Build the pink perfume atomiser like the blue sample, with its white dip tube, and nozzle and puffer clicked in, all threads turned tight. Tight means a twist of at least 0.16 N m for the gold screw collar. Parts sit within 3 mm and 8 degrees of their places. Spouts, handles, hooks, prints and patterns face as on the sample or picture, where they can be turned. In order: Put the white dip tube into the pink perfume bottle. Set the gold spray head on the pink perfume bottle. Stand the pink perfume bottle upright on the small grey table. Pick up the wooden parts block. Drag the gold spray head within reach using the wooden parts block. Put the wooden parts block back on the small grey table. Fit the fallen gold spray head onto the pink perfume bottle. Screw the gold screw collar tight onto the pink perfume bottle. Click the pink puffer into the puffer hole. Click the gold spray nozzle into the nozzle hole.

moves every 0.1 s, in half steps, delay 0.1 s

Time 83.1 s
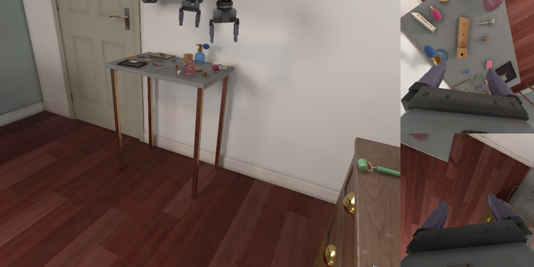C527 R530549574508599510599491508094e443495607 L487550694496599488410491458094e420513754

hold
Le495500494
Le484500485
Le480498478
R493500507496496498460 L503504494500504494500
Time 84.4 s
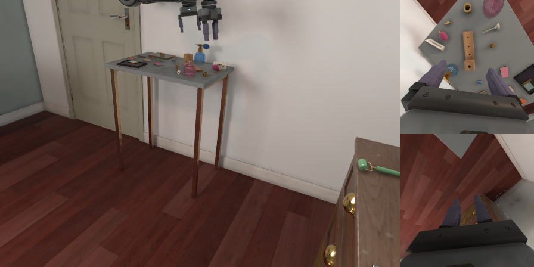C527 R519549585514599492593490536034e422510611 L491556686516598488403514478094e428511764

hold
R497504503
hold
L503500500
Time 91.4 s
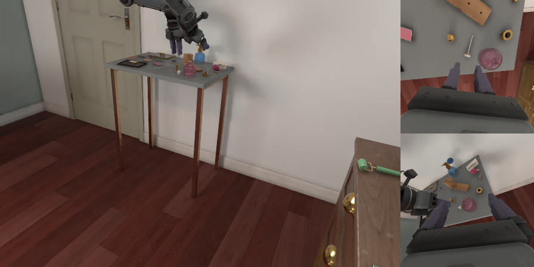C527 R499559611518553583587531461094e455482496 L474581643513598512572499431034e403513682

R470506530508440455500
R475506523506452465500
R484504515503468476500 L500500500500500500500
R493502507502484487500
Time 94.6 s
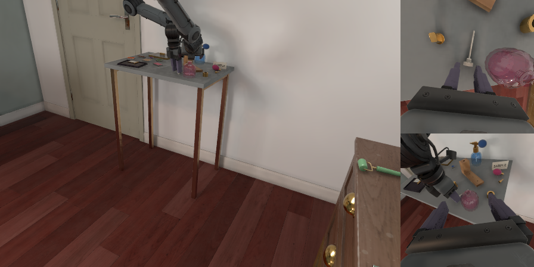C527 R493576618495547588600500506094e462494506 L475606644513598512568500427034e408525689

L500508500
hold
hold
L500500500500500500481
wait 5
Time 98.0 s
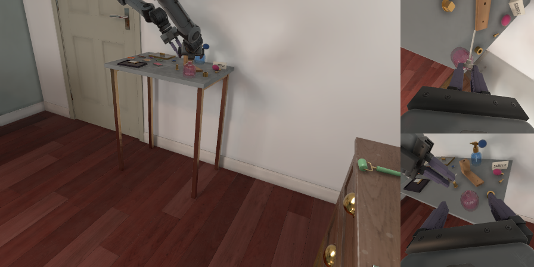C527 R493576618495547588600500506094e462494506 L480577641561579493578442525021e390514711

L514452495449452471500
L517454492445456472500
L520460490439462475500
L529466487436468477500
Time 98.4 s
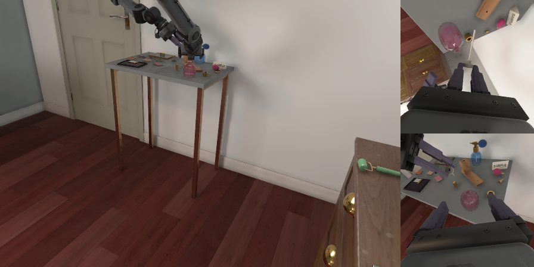C527 R493576617495547588600500506094e462494506 L484567639579560488549450571021e382515710

L535472482434474479500
L538474479433474477500
L533478480437476479500
L520496487458484487500
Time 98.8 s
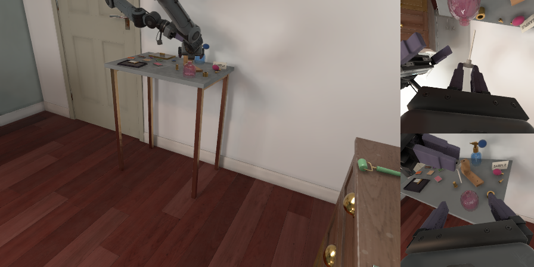C527 R493576618495547588600500506094e462494506 L491561635591537481525488596021e377518704

L510514496482494495500
L503512500494498497500
L500504500
hold
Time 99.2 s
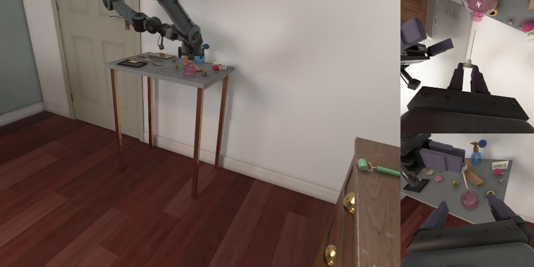C527 R493576618495547588600500506094e462494506 L493562634594530481520500598021e376522698

hold
hold
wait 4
L500506497
L500518497499500501500
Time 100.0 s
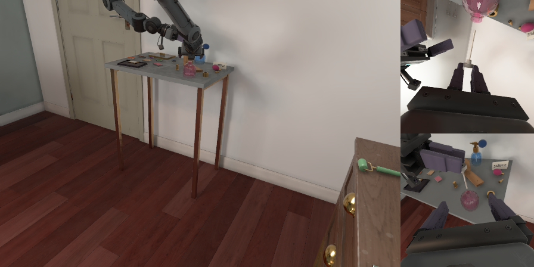C527 R493576618495547588600500506094e462494506 L493562634593530481520500598021e376522698

L499538499
L500554500
L500562500
L500562500
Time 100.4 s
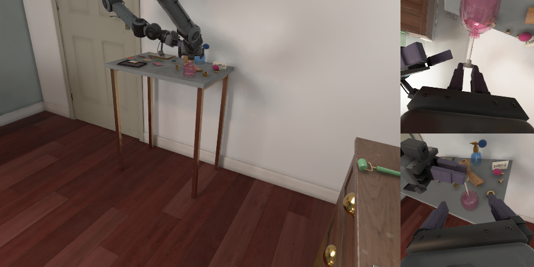C527 R493576618495547588600500506094e462494506 L493573634593530481520501598021e376524694

L500548500
L500532500
L500520500500500500500
L500514500
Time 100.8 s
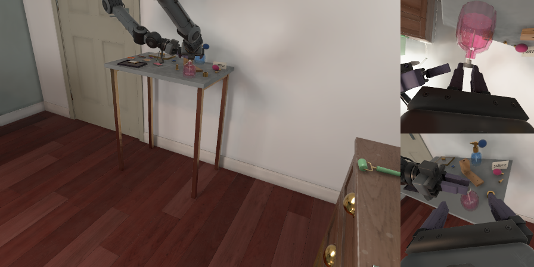C527 R493576618495547588600500506094e462494506 L493581634593530481520501598021e377526691

L499512499
L497514500
L496518498501500504500
L496516498
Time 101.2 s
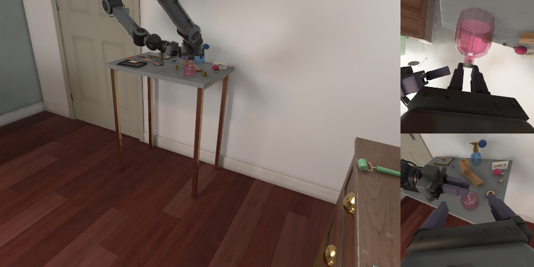C527 R493576618495547588600500506094e462494506 L493583634594530481520501598021e378526690

L494514500501502504500
L493516498
hold
hold
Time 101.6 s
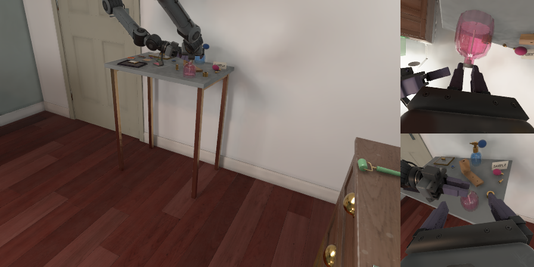C527 R493576618495547588600500506094e462494506 L493584634593530480520501598021e378526690

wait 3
L496508498500500503500e507498505
L499502499499500501511
L499500499
hold
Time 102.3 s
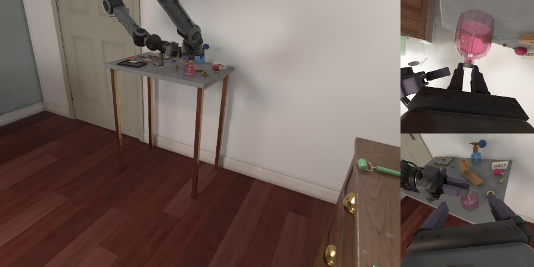C527 R493576618495547588600500506094e462494506 L493584634593530480520501598021e379526691

L500500500
hold
hold
L499498501
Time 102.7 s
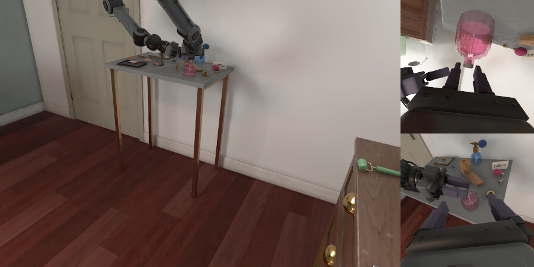C527 R493576618495547588600500506094e462494506 L493584634593530480520502598032e379526691

L484490504
L467482508504500499503
L461482514519506497500
L465486521537516493500
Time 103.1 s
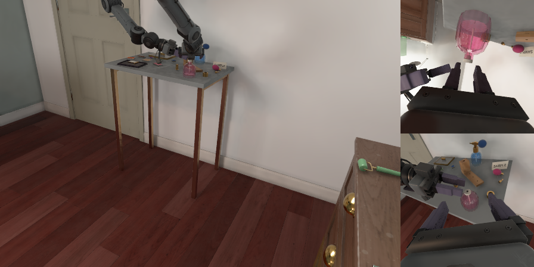C527 R493576618495547588600500506094e462494506 L488581635593530481521498598032e376524693

L475490526557524491500
L482498530570528488500
L486504532574530486500
L486506529576532488500
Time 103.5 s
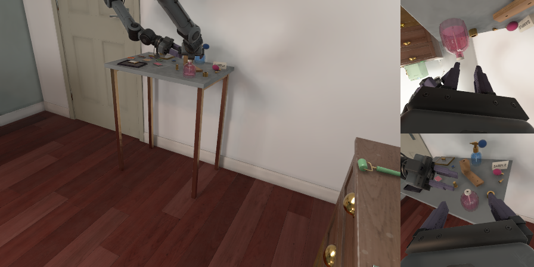C527 R493576618495547588600500506094e462494506 L483580641592533478536454581035e375519703

L486508529576534485500
L486508529574534484500
L484510530574534484500
L486510529573536482500
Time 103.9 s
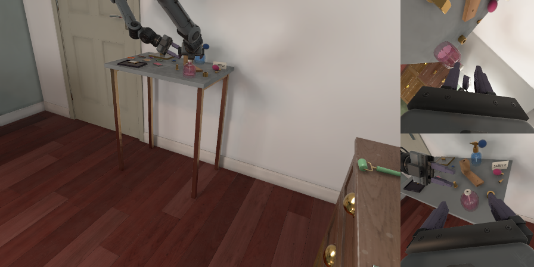C527 R493576618495547588600500506094e462494506 L479581649589537474543413523035e380511714

L487510531573538482500
L486510532573536482500
L484510530573536482500e520472528
L485512528573538482500
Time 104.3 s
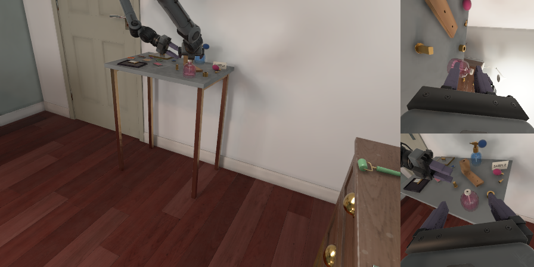C527 R493576618495547588600500506094e462494506 L476584656587540470528412462035e383504720

L487514528572538481500
L486516526570540479500
L488520522569542478500
L489524524568542476500
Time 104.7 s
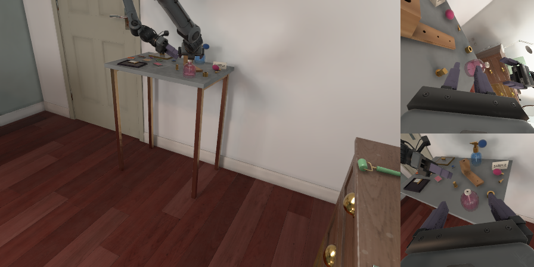C527 R493576618495547588600500506094e462494506 L473587661584543467501439421035e386501723

L489526521568542476500
L489528521566540478500
L494520517553532481500
L494514511537522488500
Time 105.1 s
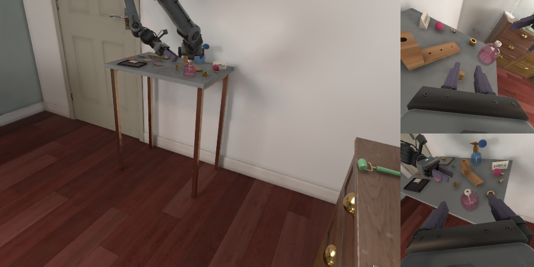C527 R493576618495547588600500506094e462494506 L471592666581546464466487407035e388499725

L497508506519510494500
hold
hold
hold
hold
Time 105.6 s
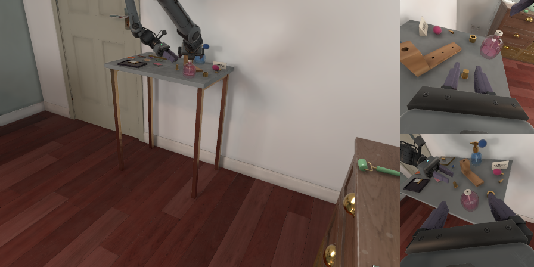C527 R493576618495547588600500506094e462494506 L471594667581547464460500409035e389499725

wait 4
L506514497500508500500
L513530494500514500500
L516536494
L513534494500504500500
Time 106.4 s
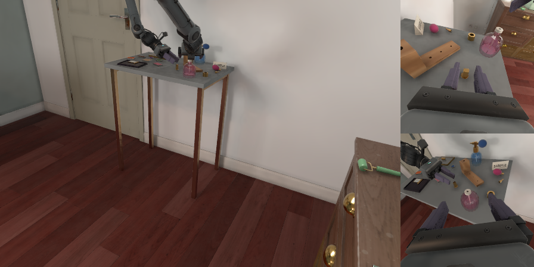C527 R493576618495547588600500506094e462494506 L473598666579546459454500411035e391502722

L509526495
L506516497
L504508499
hold
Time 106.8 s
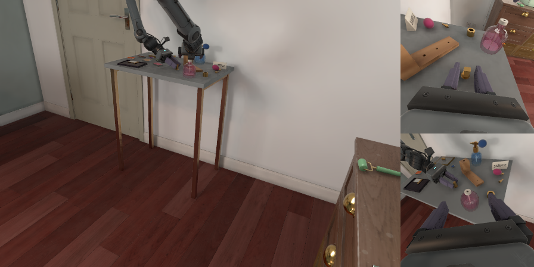C527 R493576618495547588600500506094e462494506 L474603665578547458453500412035e392505720

hold
L501500501501500501475
hold
hold
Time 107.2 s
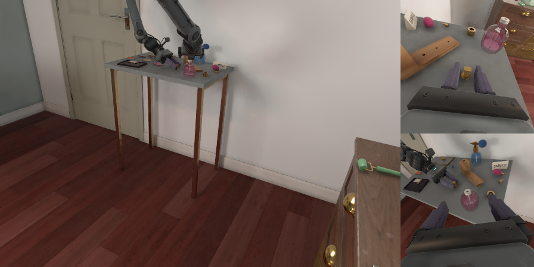C527 R493576618495547588600500506094e462494506 L474603665578547459453500412035e393505720

hold
hold
hold
hold
hold
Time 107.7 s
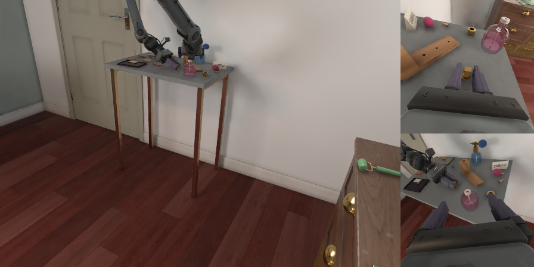C527 R493576618495547588600500506094e462494506 L474603665578547459453500412019e393505720

hold
hold
L500500500500500500494
L500500500500500500504
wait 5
L500480500
L500458497
L511446482500508500500
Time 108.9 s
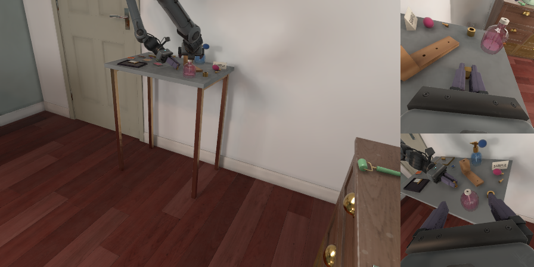C527 R493576617495547588600500506094e462494506 L474602665578547459453500412015e393504721

L523442463499518499500
L537444442499526499500
L543448426500532500500
L546450420500536500500
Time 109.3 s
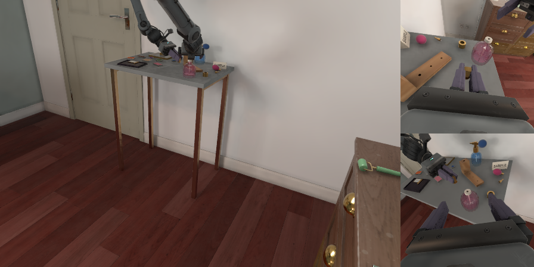C527 R493576618495547588600500506094e462494506 L479589657573547450443500418015e396497726

L545450421500538500500
L545450424500536500500
L540456431500534500500
L525482453500522500500
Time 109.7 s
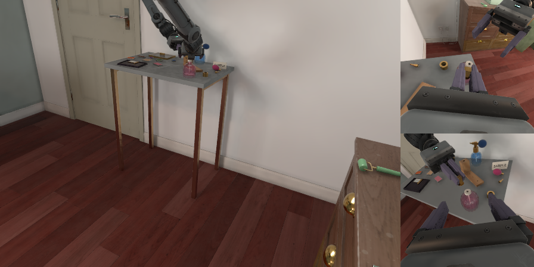C527 R493576618495547588600500506094e462494506 L489578639556547432423500436015e407495725

L511506479500508500500
L502510493499502501500
hold
L501500501
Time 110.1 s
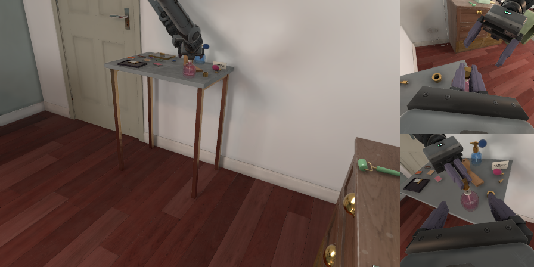C527 R492576617495547588600500506094e462494506 L492577632549547426417500445015e413496722

hold
hold
hold
hold
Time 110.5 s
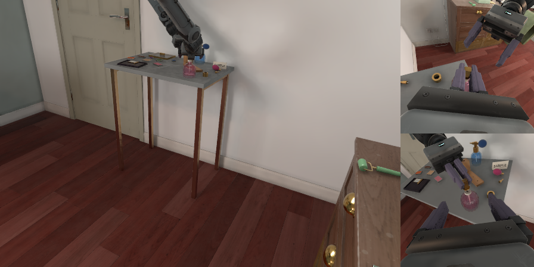C527 R493576618495547588600500506094e462494506 L493577633549547426417500445015e413496722

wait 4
L501506499
L501510499499500499500
L501512499
L500512500
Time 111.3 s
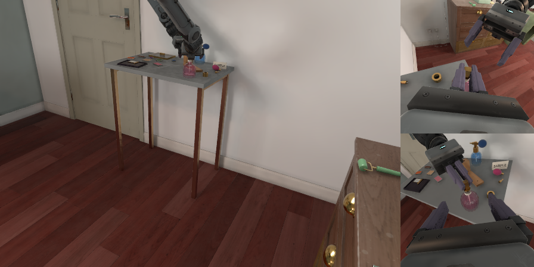C527 R493576618495547588600500506094e462494506 L493578633549546426417500445015e413497721

L500512500
L500512500
L497508500
hold
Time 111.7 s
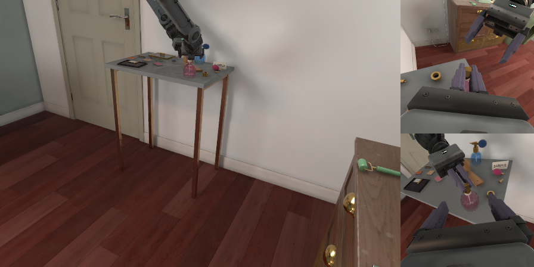C527 R493576618495547588600500506094e462494506 L493581632549546426417500445015e413499720

L499504501
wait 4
L500500500500500500500
hold
hold
hold
L500500500500500500511
hold
hold
hold
